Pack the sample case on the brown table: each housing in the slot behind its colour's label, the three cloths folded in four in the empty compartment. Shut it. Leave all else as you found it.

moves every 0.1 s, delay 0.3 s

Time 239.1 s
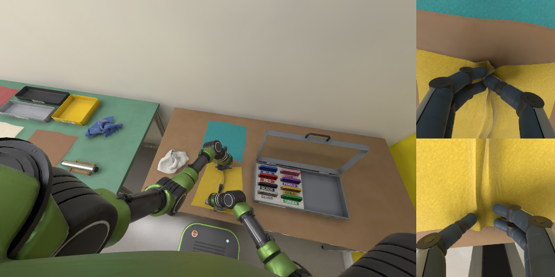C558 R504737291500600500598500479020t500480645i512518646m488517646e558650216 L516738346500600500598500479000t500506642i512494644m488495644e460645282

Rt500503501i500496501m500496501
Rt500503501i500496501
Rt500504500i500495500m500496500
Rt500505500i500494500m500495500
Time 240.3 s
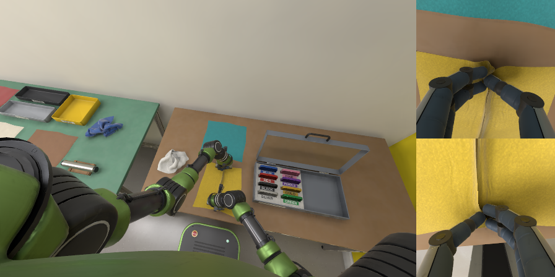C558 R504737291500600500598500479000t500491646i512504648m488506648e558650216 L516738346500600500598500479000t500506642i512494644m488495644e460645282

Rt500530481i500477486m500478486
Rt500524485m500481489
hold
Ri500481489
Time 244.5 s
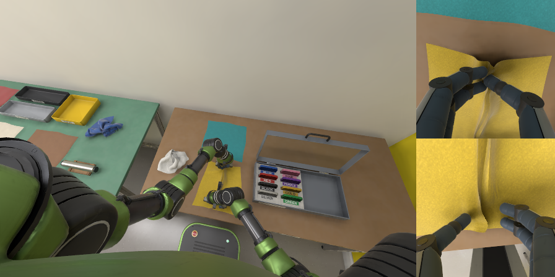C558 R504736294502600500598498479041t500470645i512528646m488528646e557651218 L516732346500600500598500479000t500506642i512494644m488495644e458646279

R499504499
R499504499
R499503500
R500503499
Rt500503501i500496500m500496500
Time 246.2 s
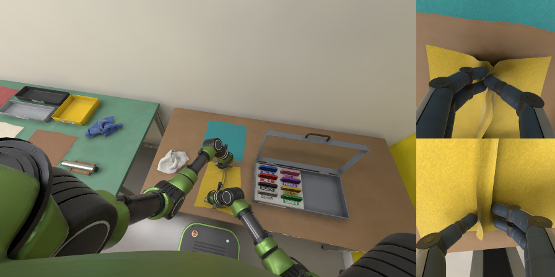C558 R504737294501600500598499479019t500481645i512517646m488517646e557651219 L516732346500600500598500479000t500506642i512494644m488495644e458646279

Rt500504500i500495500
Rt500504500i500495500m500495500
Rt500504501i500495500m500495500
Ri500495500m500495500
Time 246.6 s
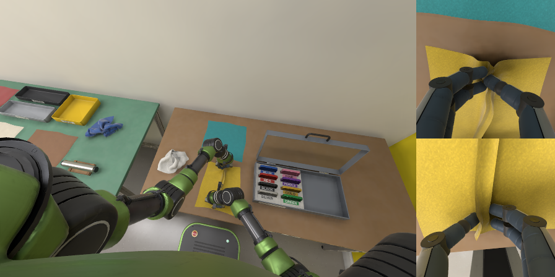C558 R504737294501600500598499479011t500485645i512512647m488513646e557651219 L516732346500600500598500479000t500506642i512494644m488495644e458646279

Rt500504500i500495500m500495500
Rt500505500i500494500m500495500
Ri500494500m500495500
R501502498t500499500i500494500m500494500
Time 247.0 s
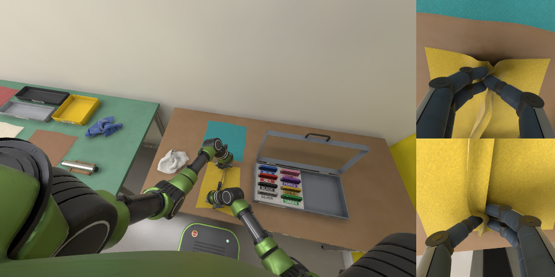C558 R504737294501600500598499479000t500490645i512507647m488507647e557651219 L516732346500600500598500479000t500506642i512494644m488495644e458646279

Rt500502499i500498499m500498499
R500502498t500513494i500490495m500490495
Rt500524487i500483490m500483490
Rt500530482i500477486m500477487
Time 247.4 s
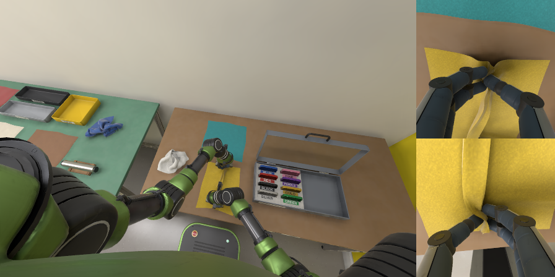C558 R504737294502600500598498479000t500489646i512504648m488505648e557651219 L516732346500600500598500479000t500506642i512494644m488495644e458646279

R500501499
R500501499t500527483
Ri500478487
hold
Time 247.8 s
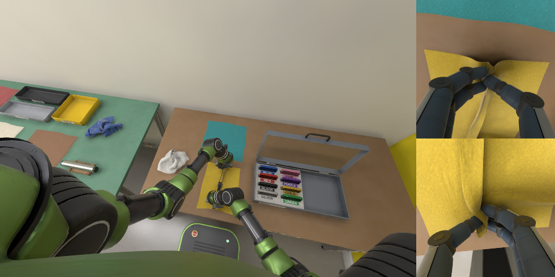C558 R504737294502600500598498479000t500492644i512503646m488504646e557651218 L516732346500600500598500479000t500506642i512494644m488495644e458646279

hold
R500498499 L500496500
R500494499 L500493499
R500489498 L500490499
R501486498 L501489499
R501484497 L502487499
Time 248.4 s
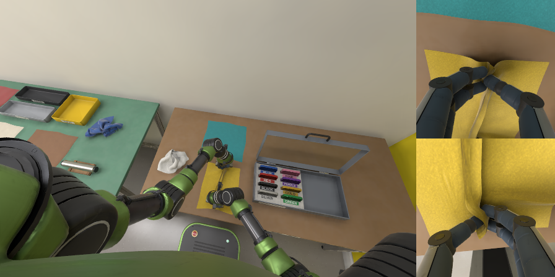C558 R504737294502600500598498479000t500493644i512502646m488504646e557651218 L516732346500600500598500479000t500506642i512494644m488495644e458646279

R502483498500500501500 L503486498
R503482497 L504485498
R504481497 L504484498
R505481497 L505484498
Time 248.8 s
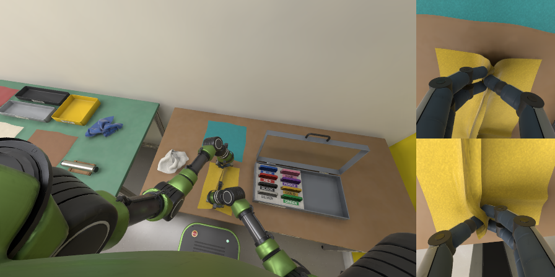C558 R504733293502600500598498479000t500493644i512502646m488504646e558650217 L517728345500600500598500479000t500506642i512494644m488495644e458647278

R505480497500500501500 L506483498
R507480497 L508483497
R508480496 L509483497
R510480495 L511483497
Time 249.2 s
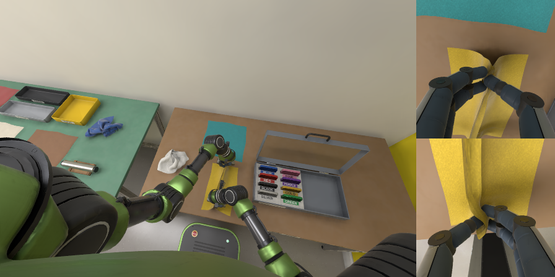C558 R505726293501600500598499479000t500493644i512502646m488504646e559650214 L518723345500600500598500479000t500506642i512494644m488495644e457647277

R512480495 L513483497
R514481495 L514484496
R515482495 L515485495
R516483494 L516485495
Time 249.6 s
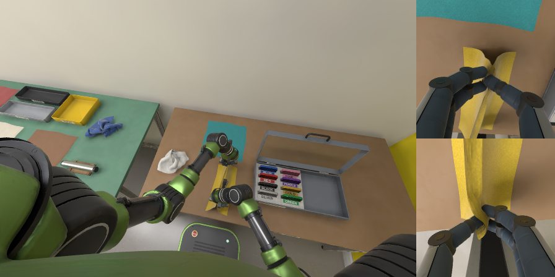C558 R508719292500600500598500479000t500493644i512502646m488504646e560649210 L521717344500600500598500479000t500506642i512494644m488495644e458647276

R517484494 L517486495
R518485494 L517487495
R517486495 L517488496
R516488495 L515489496
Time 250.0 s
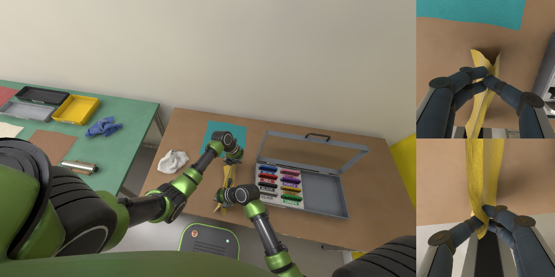C558 R514713290500600500598500479000t500493644i512502646m488504646e559648206 L527711343500600500598500479000t500506642i512494644m488495644e460647277

R515490495 L514490496
R514491495 L512491496
R512493495 L511493496
R507495497 L507495497
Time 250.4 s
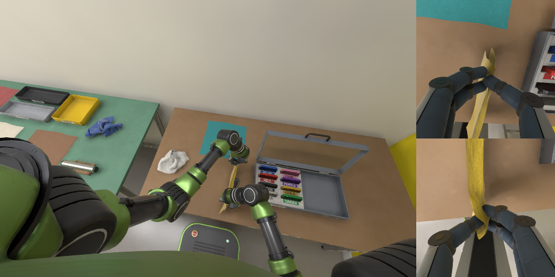C558 R520708289500600500598500479000t500493644i512502646m488504646e558647202 L533707342500600500598500479000t500506642i512494644m488495644e462646278

hold
hold
hold
hold
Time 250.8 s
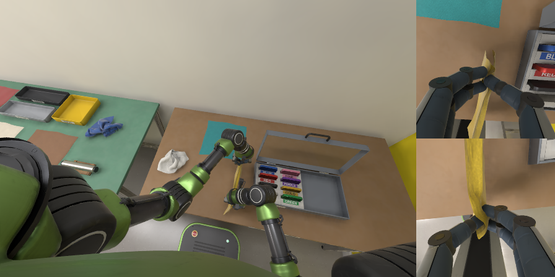C558 R525705288500600500598500479000t500493644i512502646m488504646e556646199 L537705341500600500598500479000t500506642i512494644m488495644e464645278

hold
hold
R499500499 L499499500
hold
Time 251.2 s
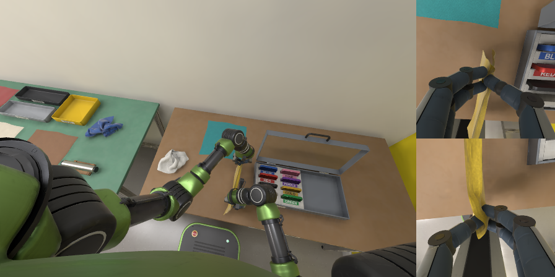C558 R525705288500600500598500479000t500493644i512502646m488504646e556646199 L537705341500600500598500479000t500506642i512494644m488495644e464645278

hold
hold
L499500499
hold
hold
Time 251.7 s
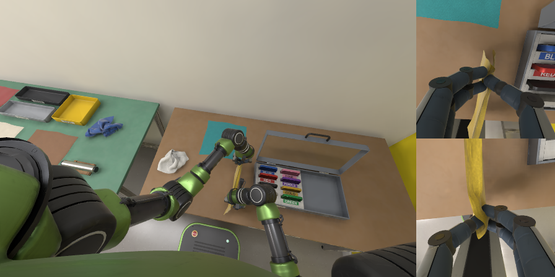C558 R525705288500600500598500479000t500493644i512502646m488504646e556646199 L537705341500600500598500479000t500506642i512494644m488495644e464645278

R498501499500500499500 L498501500500500499500
R498503499 L498502500
R497505500500500498500 L497505500499500498500
R496507500500500498500 L496506500499500497500
R495508500500500497500 L495507500499500496500
R495508500499500497500 L494508500500500496500
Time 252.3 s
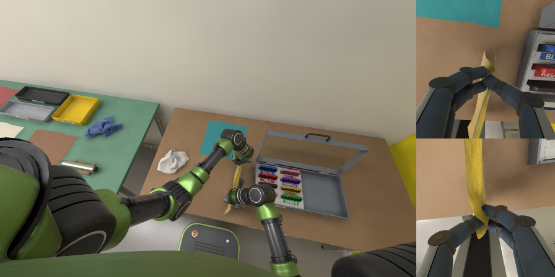C558 R524706288501600500598499479000t500493644i512502646m488504646e556646199 L537705341501600500598499479000t500506642i512494644m488495644e464645278

R494509500499500497500 L494509500500500496500
R493509500499500497500 L493510500499500496500
R492510501500500497500 L492510501499500496500
R491511501500500496500 L491511501499500496500
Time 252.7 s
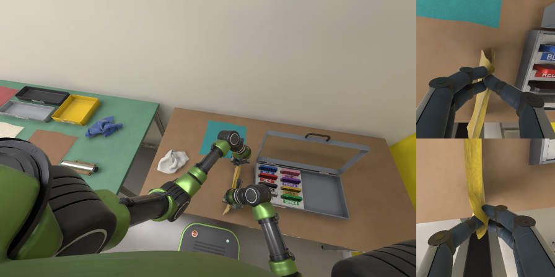C558 R523709288504600499598496479000t500493644i512502646m488504646e557647201 L535708341505600499598495479000t500506642i512494644m488495644e462646278

R489511502499500496500 L489511502499500495500
R488512501499500496500 L488512502499500495500
R487512502499500496500 L487512502499500495500
R487513502499500496500 L486513502499500495500
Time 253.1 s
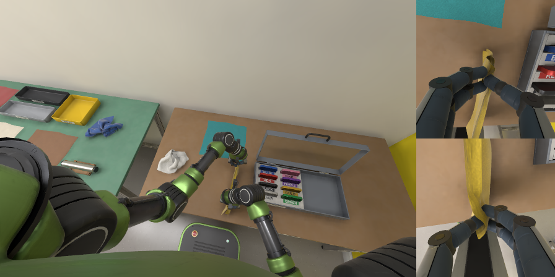C558 R520713289509600498597491479000t500493644i512502646m488504646e559647204 L533712342510599497597490479000t500506642i512494644m488495644e460646277

R485513503499500496500 L485513502499500494500
R484513503499500496500 L484513503499500494500
R482513503499500496500 L482513503499500494500
R481512503499500496500 L481513504499500494500
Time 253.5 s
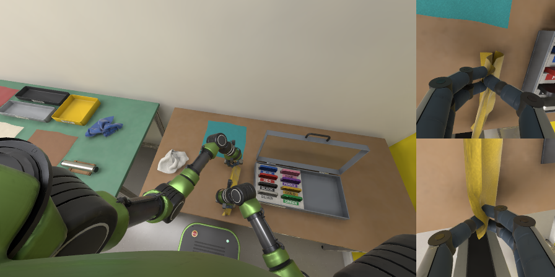C558 R516717290514599497597486479000t500493644i512502646m488504646e560649209 L528717343516599496596483479000t500506642i512494644m488495644e458647277

R481512503499500495500 L480513504499500495500
R480512504500500496500 L480513504499500495500
R479513504500500496500 L480513504499500495500
R479512504499500496500 L479512504499500495500
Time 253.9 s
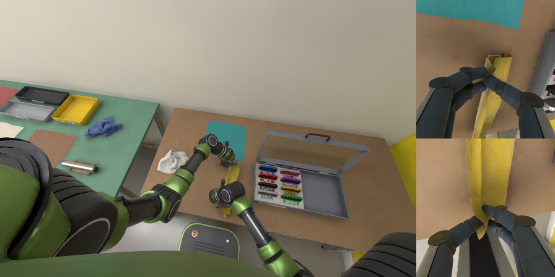C558 R510722291519598495596480479000t500493644i512502646m488504646e559650215 L522722344524597494595476480000t500506642i512494644m488495644e455647277

R478511504499500496500 L479512504499500495500
R479511504499500496500 L479511504499500495500
R479511504499500497500 L479511504499500495500
R479510504499500497500 L479510504499500496500
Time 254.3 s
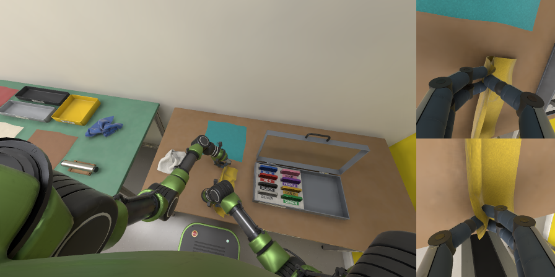C558 R502727293525597494594474479000t500493644i512502646m488504646e555651225 L514727346531595493593469480000t500506642i512494644m488495644e452647278

R480509503500500497500 L480509504499500496500
R481508503500500497500 L481508503499500496500
R483507503500500497500 L482508503499500497500
R483506503 L484507503500500497500
